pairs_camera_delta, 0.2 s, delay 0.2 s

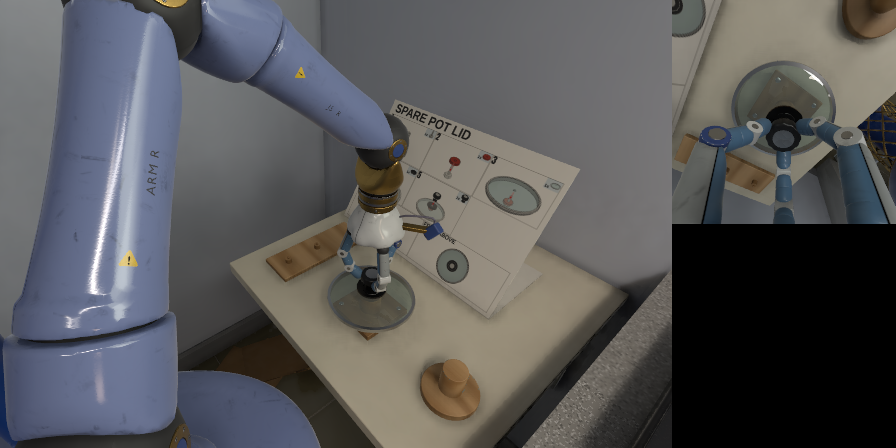R 64 88 683, 1 80 60, -73 41 -55, 33, tips 0 -25 146, 20 12 146, -22 12 146. Base. Camera 1398, 0 -80 -60

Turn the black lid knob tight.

position x=+1 y=+1 z=+0 rotation rx=-0.1 ry=-14.1 rz=-10.6 grip=+4 thumb thumb_x=+0 thumb_y=-3 thumb_z=+0 index index_x=+2 index_y=+1 index_z=+0 middle middle_x=-2 middle_y=+2 middle_z=+0 | base forward=+0 left=+0 turn_left=+0.0
